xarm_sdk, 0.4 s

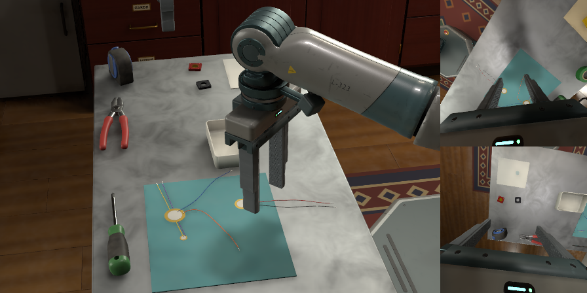R 734 -95 180, 0 0 -100, 0 100 0, 128. L 626 414 104, -1 0 -100, 69 72 -1, 60. Camera 790 1270 813, -9 -81 -58, -99 13 -3
right.set_servo_cartesian([734.2, -95.1, 179.8, -179.9, 0.2, 180.0])
right.set_gripper_position(850)
left.set_servo_cartesian([625.6, 414.3, 103.6, -179.3, -0.4, 136.3])
left.set_gripper_position(400)

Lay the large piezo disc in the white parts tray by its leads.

right.set_servo_cartesian([733.8, -101.8, 179.3, -179.9, 0.0, 179.9])
left.set_servo_cartesian([687.4, 369.7, 67.2, -180.2, -0.1, 115.9])
